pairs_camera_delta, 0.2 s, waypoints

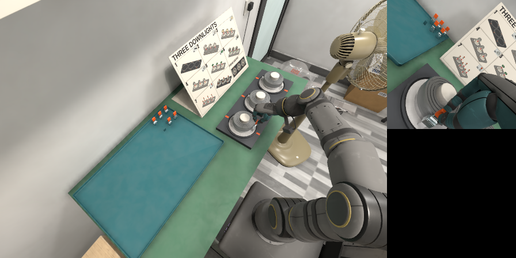R 249 -33 697, 2 49 87, -78 -54 32, 0, tips 13 33 105, 14 46 106, 5 38 53. Base. Camera 688, -5 -51 -86

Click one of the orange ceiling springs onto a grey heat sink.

position x=-1 y=+2 z=+3 thumb thumb_x=+1 thumb_y=+11 thumb_z=-4 index index_x=+2 index_y=-11 index_z=-4 middle middle_x=+0 middle_y=+0 middle_z=+0 | base forward=+0 left=+0 turn_left=+0.0
